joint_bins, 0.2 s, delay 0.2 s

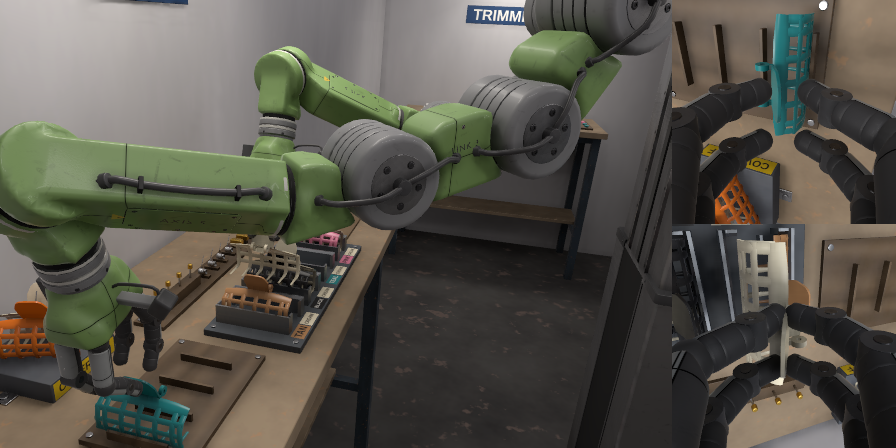R joints -30 13 49 52 151 130 78, 512 138 1011, -1 34 -94, -2 94 34, 0, tips 18 -5 146, 18 8 146, -18 7 146, -18 -6 146. L joints 39 37 27 36 140 144 -1, 532 475 968, 1 -34 -94, -2 94 -34, 15, tips 19 15 147, 18 -16 147, -18 -15 147, -18 15 147. Torso joints 782. Base. Camera 190 898 1333, 24 -90 -35, -96 -27 4

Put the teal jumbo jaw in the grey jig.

128 128 122 129 133 120 132 0 128 128 128 128 128 128 128 128 128 128 128 128 127 126 125 131 132 123 132 31 128 128 128 128 128 128 128 128 128 128 128 128 128 128 128 128
